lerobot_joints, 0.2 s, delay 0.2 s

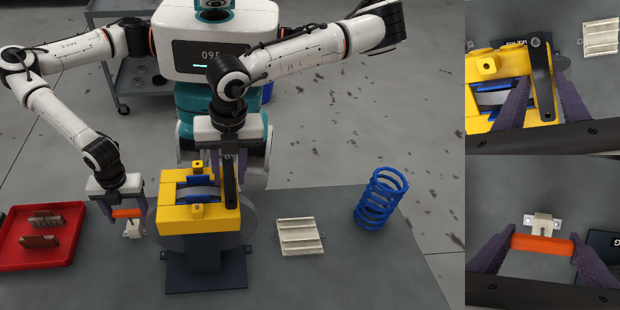R joints 99 43 -116 106 -89 69 -129, 439 -201 872, 0 0 -100, -19 98 0, 83. L joints 127 22 -112 94 124 -83 74, 442 85 1093, 0 0 -100, -20 98 0, 41. Torso joints 384. Base. Camera 883 148 1641, -68 -9 -73, -12 99 0
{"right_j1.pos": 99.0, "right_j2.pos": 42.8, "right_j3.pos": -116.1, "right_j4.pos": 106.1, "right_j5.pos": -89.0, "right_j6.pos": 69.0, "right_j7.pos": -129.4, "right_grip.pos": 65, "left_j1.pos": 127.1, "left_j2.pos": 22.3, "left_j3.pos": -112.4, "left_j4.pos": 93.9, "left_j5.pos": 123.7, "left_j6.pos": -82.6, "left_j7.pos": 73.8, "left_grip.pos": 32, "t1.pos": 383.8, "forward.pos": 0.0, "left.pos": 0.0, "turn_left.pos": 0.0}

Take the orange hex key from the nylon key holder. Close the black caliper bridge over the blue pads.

{"right_j1.pos": 99.4, "right_j2.pos": 43.0, "right_j3.pos": -115.9, "right_j4.pos": 106.3, "right_j5.pos": -88.7, "right_j6.pos": 69.4, "right_j7.pos": -129.5, "right_grip.pos": 57, "left_j1.pos": 127.3, "left_j2.pos": 22.4, "left_j3.pos": -112.3, "left_j4.pos": 93.7, "left_j5.pos": 123.9, "left_j6.pos": -82.9, "left_j7.pos": 73.7, "left_grip.pos": 0, "t1.pos": 383.9, "forward.pos": -0.1, "left.pos": 0.1, "turn_left.pos": 0.0}
